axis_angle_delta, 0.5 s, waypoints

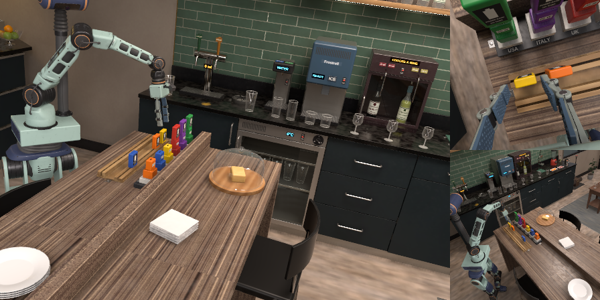R 284 513 137, 15 11 -98, 63 -78 0, 62. Base. Camera 2030 -442 842, -73 57 -39, 57 81 12

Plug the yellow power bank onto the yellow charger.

position: -0.1 0.0 -5.1; rotation: 0.42 0.88 0.22 0.2
base: 0.0 0.0 0.0
